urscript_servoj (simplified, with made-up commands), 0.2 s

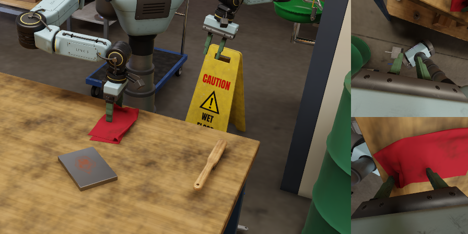R joints 71 52 -82 107 77 -90 3, 420 -256 14, -3 -4 -100, 79 -61 0, 85. L joints 98 42 -89 116 101 -81 31, 389 109 171, 2 -22 -98, -68 -71 15, 35. Torso joints 296. Camera 1809 -737 885, -76 39 -51, 41 91 8
right: servoj([1.2370, 0.9009, -1.4292, 1.8633, 1.3382, -1.5652, 0.0461])
right: rq_move(58)
left: servoj([1.7099, 0.7276, -1.5452, 2.0160, 1.7620, -1.4166, 0.5401])
left: rq_move(175)
set_torso([0.296])

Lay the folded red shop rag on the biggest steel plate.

right: servoj([1.2326, 0.8964, -1.4337, 1.8400, 1.3376, -1.5634, 0.0291])
right: rq_move(42)
left: servoj([1.7100, 0.7254, -1.5453, 2.0127, 1.7627, -1.4173, 0.5390])
